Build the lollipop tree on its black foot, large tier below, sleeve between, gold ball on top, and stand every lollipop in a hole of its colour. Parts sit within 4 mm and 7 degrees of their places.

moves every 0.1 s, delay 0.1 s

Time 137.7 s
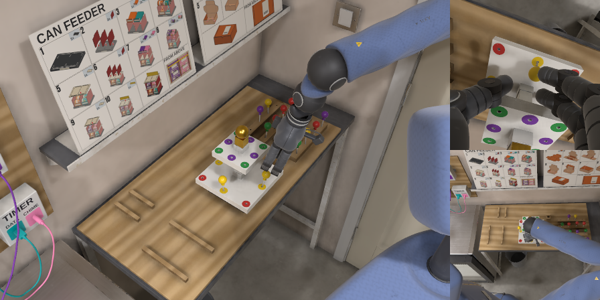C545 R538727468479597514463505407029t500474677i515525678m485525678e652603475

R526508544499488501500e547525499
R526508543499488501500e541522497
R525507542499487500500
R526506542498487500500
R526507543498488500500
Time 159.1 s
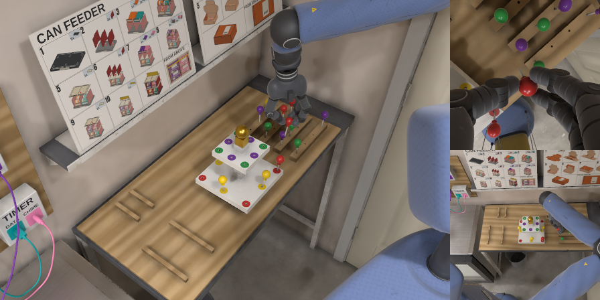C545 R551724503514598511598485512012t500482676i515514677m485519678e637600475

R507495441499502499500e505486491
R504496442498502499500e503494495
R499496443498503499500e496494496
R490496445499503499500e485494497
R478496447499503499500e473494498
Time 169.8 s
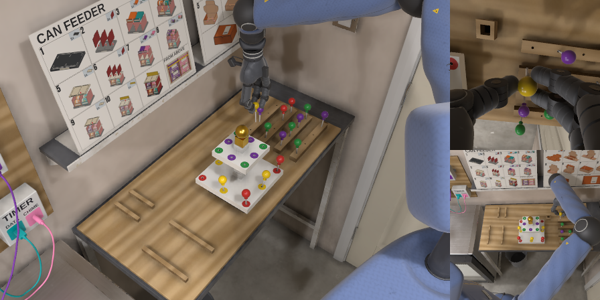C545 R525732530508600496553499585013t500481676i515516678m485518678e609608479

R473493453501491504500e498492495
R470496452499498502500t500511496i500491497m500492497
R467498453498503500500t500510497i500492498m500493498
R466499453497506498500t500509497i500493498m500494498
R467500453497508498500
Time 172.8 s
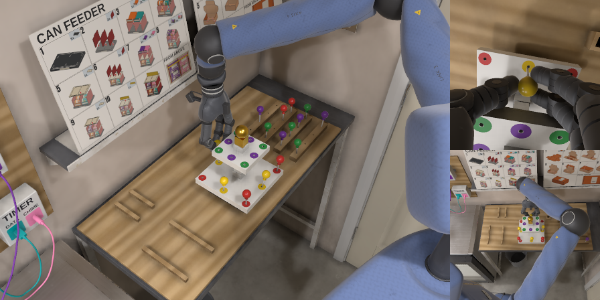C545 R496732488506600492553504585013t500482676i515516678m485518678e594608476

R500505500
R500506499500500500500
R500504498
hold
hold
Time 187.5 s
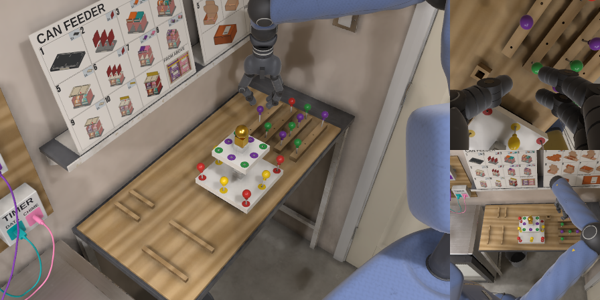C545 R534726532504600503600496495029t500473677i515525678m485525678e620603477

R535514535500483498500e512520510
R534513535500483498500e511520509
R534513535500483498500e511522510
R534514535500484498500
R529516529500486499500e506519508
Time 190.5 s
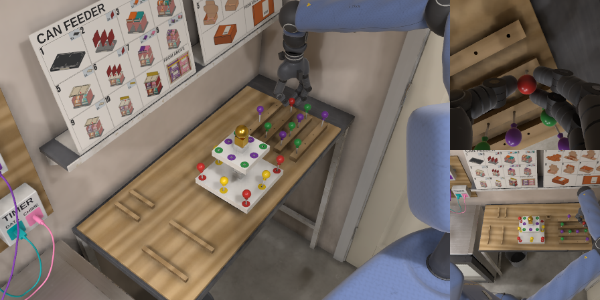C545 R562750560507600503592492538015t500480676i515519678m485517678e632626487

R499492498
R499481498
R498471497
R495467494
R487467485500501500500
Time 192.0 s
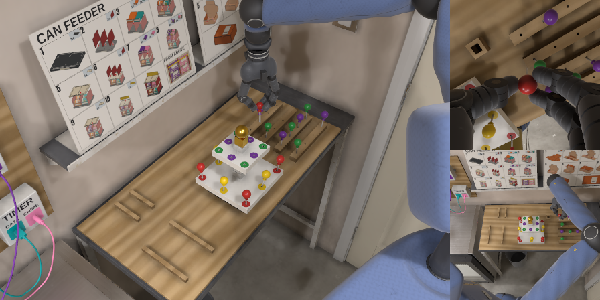C545 R528728525508600499595493531013t500482676i515518678m485516677e616610480

R462505458498502500500t500508497i500492497m500495498e473507499
R468504464
R476503473499501500500
R486500484499501501500i500492498
R494499493
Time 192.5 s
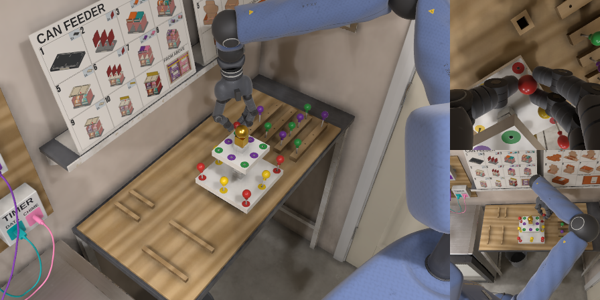C545 R510730506509600496596493529013t500481676i515518678m485516677e603610478

hold
hold
R500500499501500502500
R500502498501500503500
R501504498501500503500
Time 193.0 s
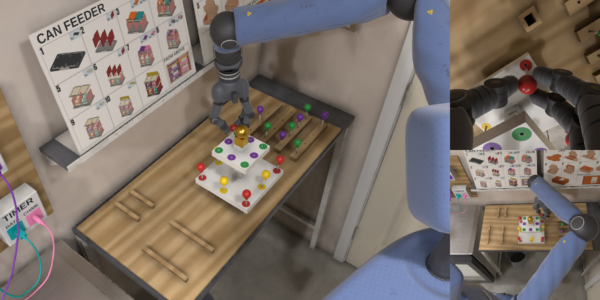C545 R509730504507600496596495528013t500481676i515518678m485516677e604610479

R500506498
R499507499
R499506499
R499503498
R500501498
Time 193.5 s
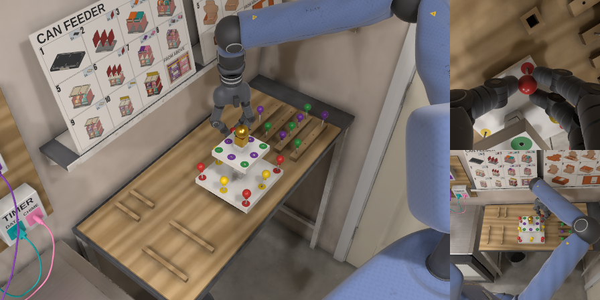C545 R509734504504600497596497528013t500481676i515518678m485516677e606613481

Rt500510497i500491497
Rt500511496i500490496m500493498
R500498499t500512495i500489496m500492497
R500494499
R500489498t500512495
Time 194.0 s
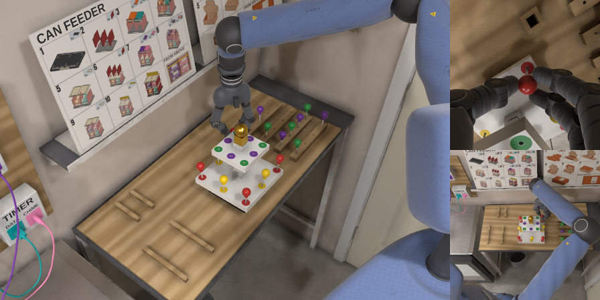C545 R509734504504600497596497528013t500482676i515518678m485516677e606613481

R499491498t500508497i500492497m500496499
hold
hold
Rm500495498
hold
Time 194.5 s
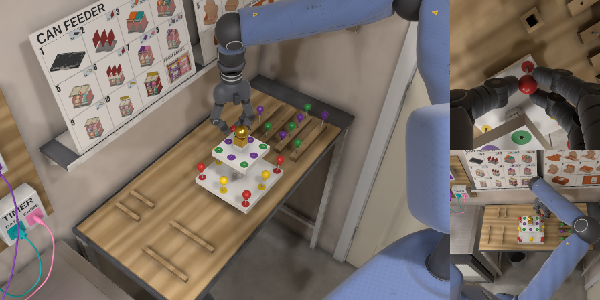C545 R509731504504600497596497528013t500482676i515518678m485517678e606612480

hold
R500490498
R500483499
R499480499
R499483498
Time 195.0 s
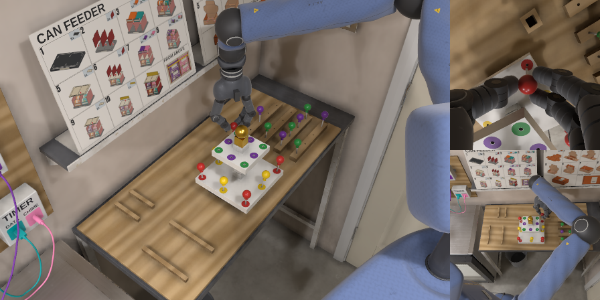C545 R509727504504600497596497528013t500482676i515518678m485516677e607610479

R499489498500500499500
hold
hold
hold
hold
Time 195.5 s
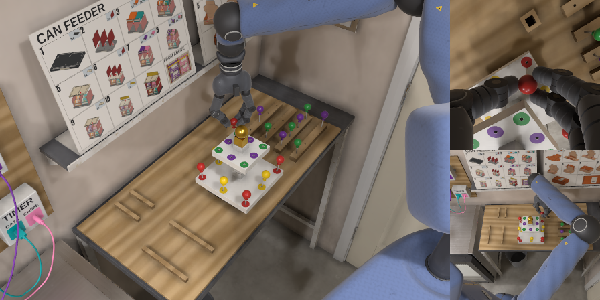C545 R509724504505600497596496528013t500482676i515518678m485516677e606607478

hold
R500502499
R500506499
R500508499
R500508499
R500507498
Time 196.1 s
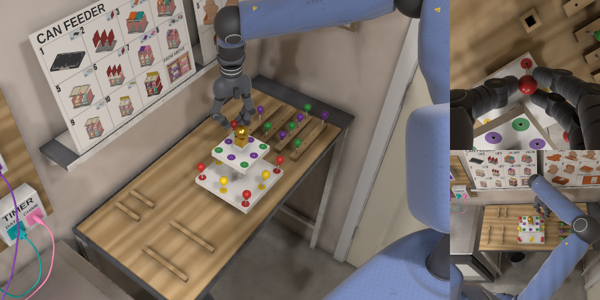C545 R509727504505600497596496528013t500482676i515518678m485516677e606609479

R500507498
R500506498
R500506499
R500507499
R500507499
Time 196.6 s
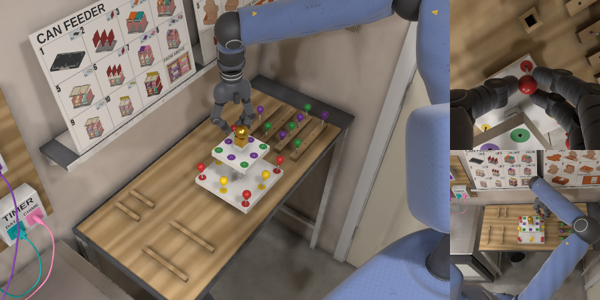C545 R509731504505600497596496528013t500482676i515518678m485516677e606611480

R500506498
R499505498e496503501
R499503498
hold
hold
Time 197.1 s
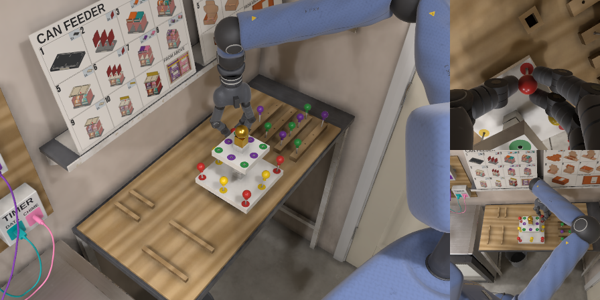C545 R509734504505600497596496528013t500482676i515518678m485516677e605613480

hold
R500504499t500504499i500496499m500498500
R500509498t500499500i500499500m500499500
R500507498t500499500i500502500m500501500
Rt500498500i500503500m500503500
Rt500497500i500504500m500505500
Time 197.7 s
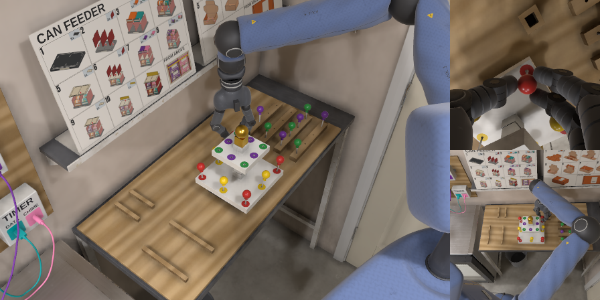C545 R509737504505600497596496528016t500480676i515520678m485517678e605614481

Rt500495500i500505500m500507500
Rt500495500
R499497499
R499489499
R499479500
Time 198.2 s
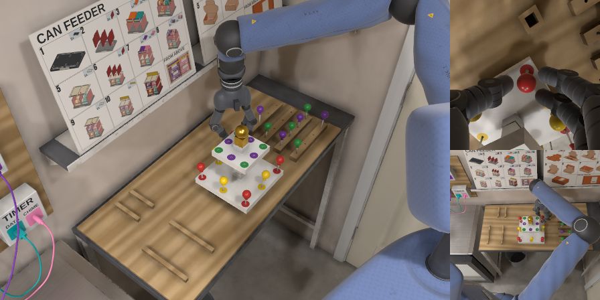C545 R509737504505600497596496528028t500474676i515525678m485524678e605614481

R500475505
R504479511500501500500
R518489518501505500500
R534498523502510501500
R545505525503512502500
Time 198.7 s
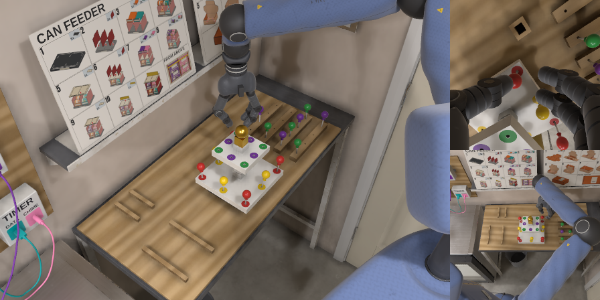C545 R514728510504600497597496523029t500474676i515525678m485525678e609610480

R548507526503512502500e544509507
R547508525503512501500e541508504
R546508524503513501500e540509504
R546508524503513501500e540511503
R546508524503512501500e539511502
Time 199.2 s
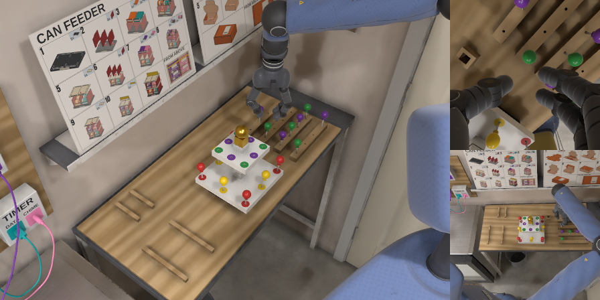C545 R540733524501600502600499500029t500474676i515525678m485525678e633613482

R548508525504512500500e537512501
R546508524504512500500e534511500
R539511521503511500500e528512500
R530513517502509500500
R517519509
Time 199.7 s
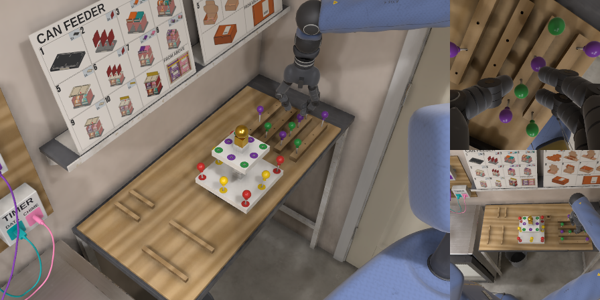C545 R564739537501600507598501479029t500474676i515525678m485525678e653618482

R505523503
R500522500501500500500
R499517500
R500509499
hold
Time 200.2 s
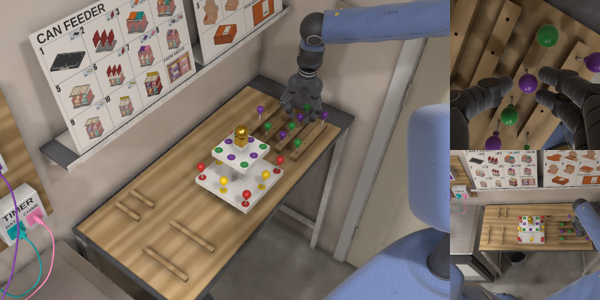C545 R567750539501600508597501476029t500474676i515525678m485525678e656625484

hold
hold
R499498499t500504500i500495499m500497500
Rt500510500m500490500
R499498500t500506500i500495500
Rt500505500i500496500m500495500
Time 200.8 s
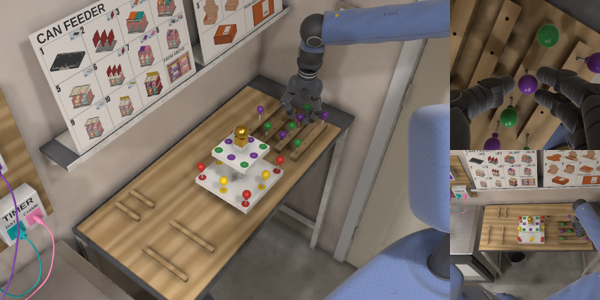C545 R567750539501600508597501476021t500478676i515522678m485522678e656626484

Rt500499500i500496500m500501500
Rt500501500i500499500m500499500
Rt500506498i500497499m500495499
Rt500511496i500494498m500492497
R500497498t500509497m500493498
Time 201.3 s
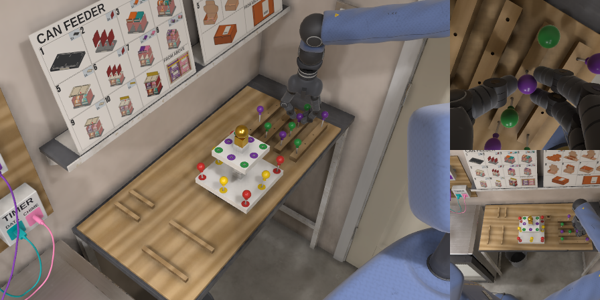C545 R567750540501600508597501476016t500480677i515520678m485517678e655626484

R500488498t500509496i500493497m500493497
R499478498
R499468498t500510496i500492497m500492497e498485495
R498462497e497481493
R491458490
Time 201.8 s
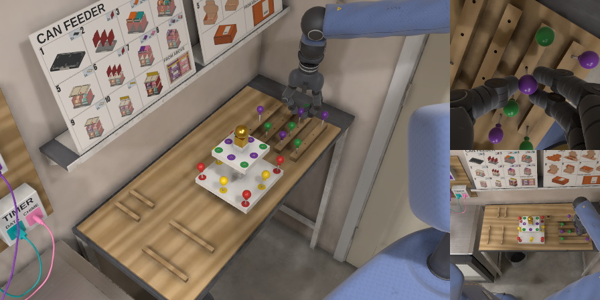C545 R567742539501600508597501476013t500482676i515519678m485516678e656621483

R484459481499500500500
R479462473498500500500t500511496i500491497m500492497
R476465469497500500500t500512495m500491497
R473468466497500501500t500513495i500490497m500490497
R471471465497500501500e485483495
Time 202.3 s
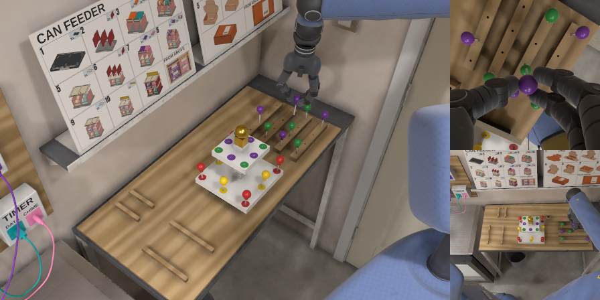C545 R558722530500600506597502476013t500482676i515519678m485516678e654611478

R471475463497501501500e479473490
R469478462497501501500e478475490
R468482460497500501500e481486495
R468486460497500501500e482494499
R468488460497500501500e482496500
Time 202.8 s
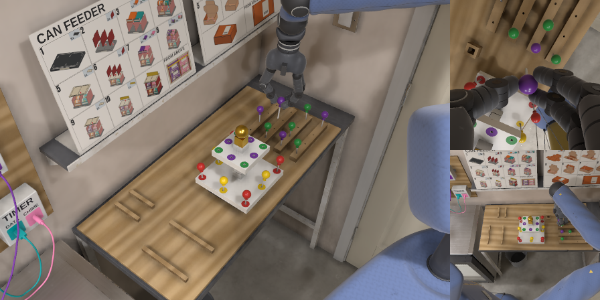C545 R542710510498600502597502476013t500482676i515519678m485516678e644599474

R468489460497500501500e481497500
R468488460497500501500e481498500
R470489462497500501500e481498500
R477491470e486499500
R484494480498500501500e491501501
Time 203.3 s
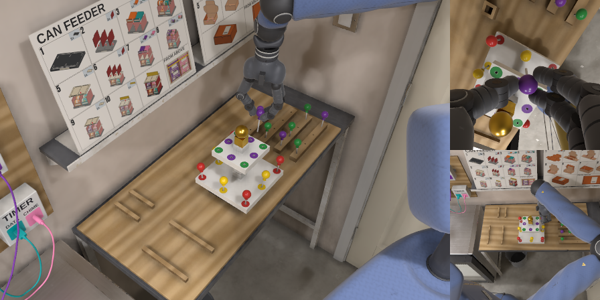C545 R525704490497600498597503475013t500482676i515519678m485516678e634596473

R493497490
hold
hold
hold
R498501498501500499500
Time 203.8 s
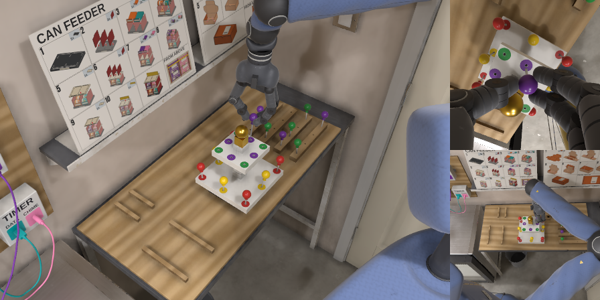C545 R521703485496600496597503475013t500482676i515519678m485516678e631595473

R498503499502500499500
R499505499
R500506498
R500506498
R500505498
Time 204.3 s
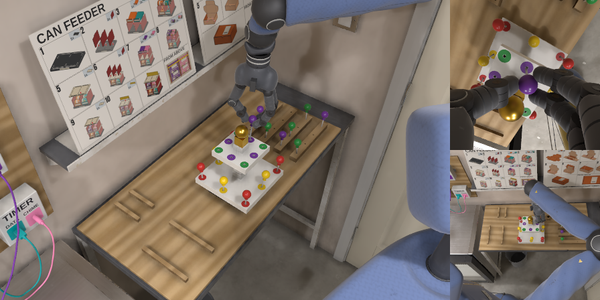C545 R521705485497600497597503475013t500482676i515519678m485516678e630596473

R499503498
hold
hold
hold
R500504499t500506498i500495498m500495498
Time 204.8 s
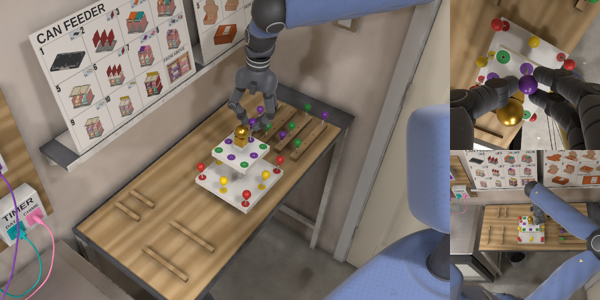C545 R521707485497600497597503475013t500482676i515519678m485516678e630597474

R499509498t500499500i500499500m500499500
R499507498t500499500i500502500m500502500
Rt500498500i500503500m500503500
Rt500497500i500504500m500504500
Rt500494500i500506500m500508500
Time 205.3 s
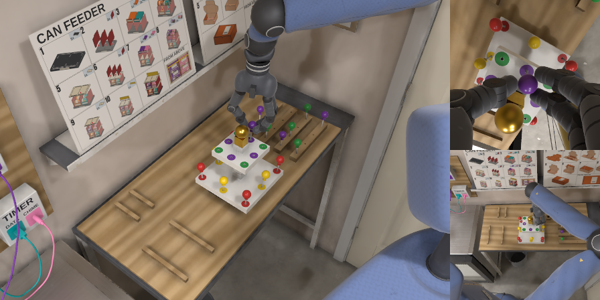C545 R521710485497600497597503475018t500479676i515521678m485518678e630598475

Ri500504500
R500497499i500501500
R500489499
R500479500
R500474502501501499500e500486491
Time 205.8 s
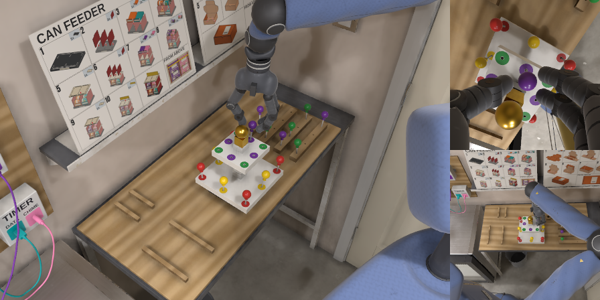C545 R521707485497600497597503475029t500474677i515525678m485525678e630598474

R501477506500502499500e498480487
R502491517500507499500e496485490
R505505531500512499500e497500500
R508516541499515499500e497514509
R509521546499517499500
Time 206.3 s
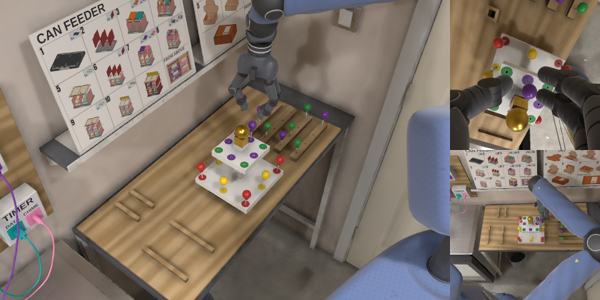C545 R523702495498600497593501463029t500474677i515525678m485525678e629591470

R509522547499518499500
R508521546500518499500
R508521545500517499500
R508523545500517499500
R508527544500518499500e489526514
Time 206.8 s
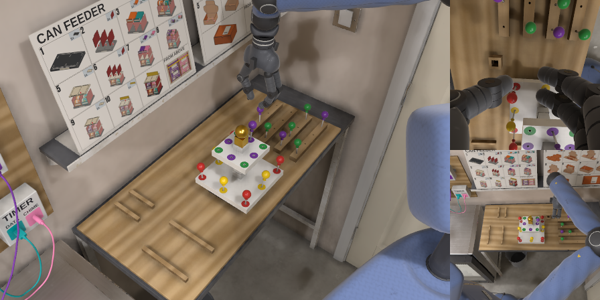C545 R528715521498600495576498436029t500474677i515525678m485525678e627602477

R508531542500518499500e489528514
R507534539500518500500e490531514
R506536536500517500500
R506537533500517500500
R505536529500516500500e493540515
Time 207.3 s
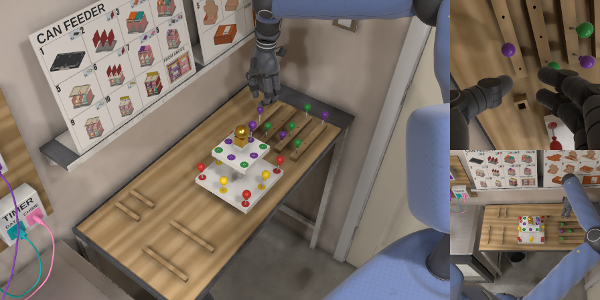C545 R533733543498600493551495414029t500474677i515525678m485525678e621617484

R503532520500511500500e495536512
R501527510501507500500
R499521502
R498515498
R499508497
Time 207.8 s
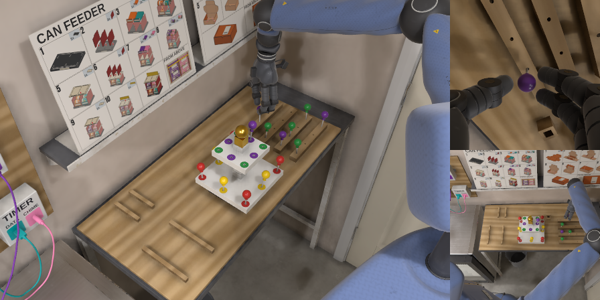C545 R534748551497600493538495408029t500474677i515525678m485525678e619631489

R499502498
hold
hold
Rt500504500i500496500m500496500
Rt500507500i500494500m500493500
Rt500504499i500497499m500497499
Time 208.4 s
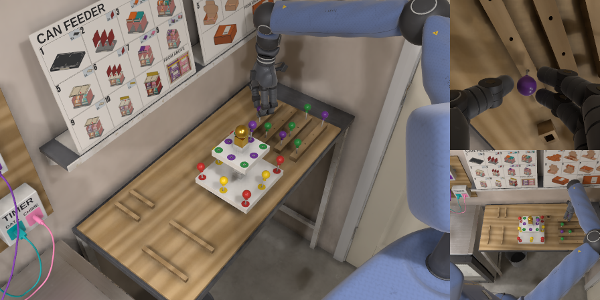C545 R534750551497600493538495408025t500476677i515523678m485524678e620633489

R499498498t500502500i500498500m500497500
Rt500504500i500496500m500495500
Rm500496501
Rt500499500i500496500m500499500
Rt500504498i500498499m500497498
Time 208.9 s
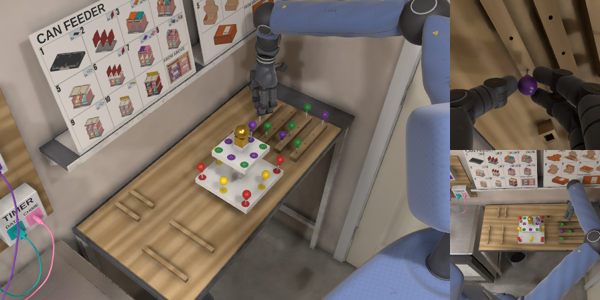C545 R534750551496600493538495408016t500480677i515519678m485519679e620633489

Rt500509496i500495498m500493497
Rt500513495i500493497m500492497
R500496499
R500487499i500492497m500492497
R499477498m500491497
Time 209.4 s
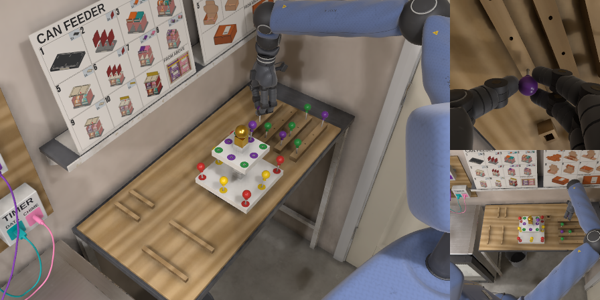C545 R534749551497600493538495408013t500482676i515518678m485518678e620632489

R497469495
R494466490t500511496
R486468478501501500500i500491497
R478473466t500512496m500491497
R473475459502502499500e493485494
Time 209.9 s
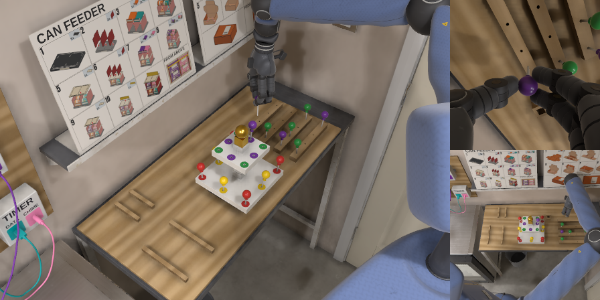C545 R530734544496600495537496407013t500482676i515517678m485517678e621624487

R472474457e490483493
R471474457501501500500e487477490
R472474458501502500500e485473487
R472474457502502499500e483477487
R473474457502502499500e484484490
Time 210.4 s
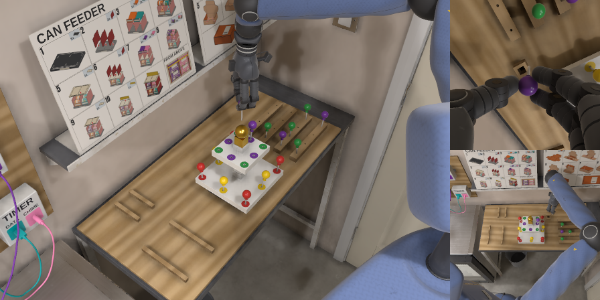C545 R515721523497600499534500406013t500482676i515517678m485517678e616612481

R473474457e484484490
R474474457501501500500e481473483
R478473454501502500500e484471481
R484473451502502499500e490477484
R492474450502502499500e498483488
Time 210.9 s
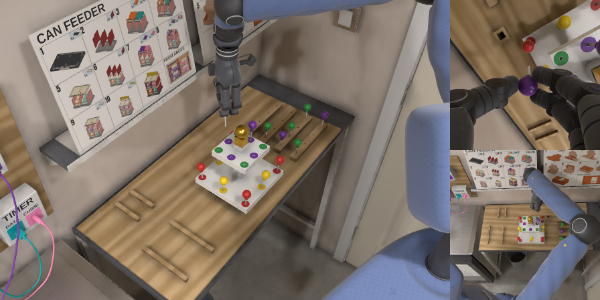C545 R502707500498600502531503405013t500482676i515517678m485517678e608598473

R499475450e503481488
R506475450501502500500e507470480
R510479451501502499500e509471480
R511491454501501499500e507485489
R509506463500501499500e505499500
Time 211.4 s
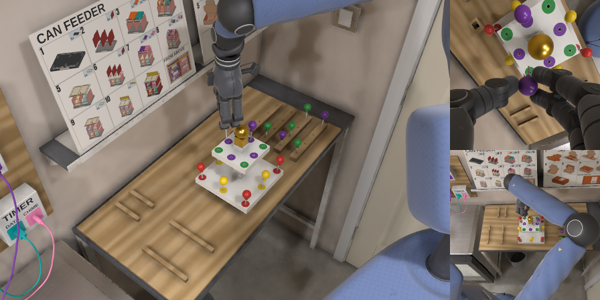C545 R503696474499600507528507404013t500482676i515517678m485517678e610584463

R505516478
R502519491
R500512498500500500500
R499503498500500500500
hold
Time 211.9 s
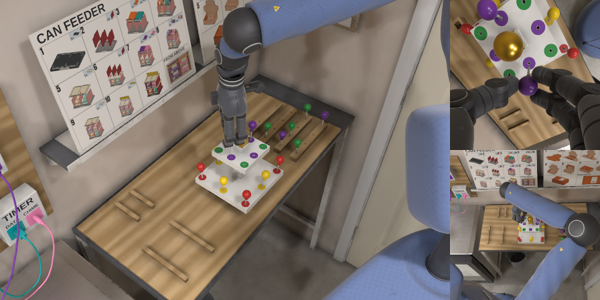C545 R505703467499600507527507404013t500482676i515517678m485517678e611585464

hold
R500499499
hold
R500500500
R500500499
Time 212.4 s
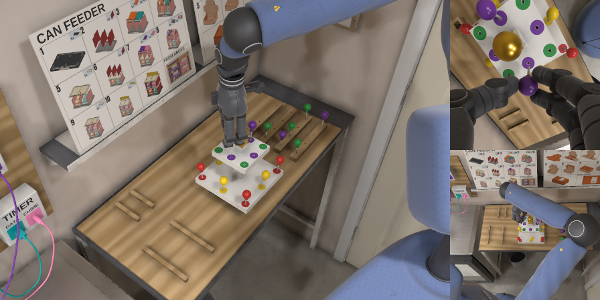C545 R505702466499600507527507404013t500482676i515517678m485517678e611585464

R500500499
hold
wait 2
R500501497502500501500
R501503497503500501500
R502505498503500501500
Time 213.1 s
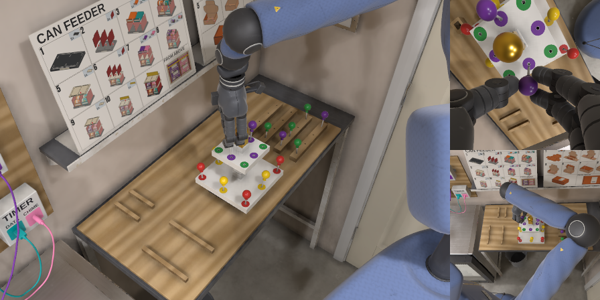C545 R505703466499600508527508404013t500482676i515517678m485517678e611585465

R501506498
R500506499
R499506499
hold
hold
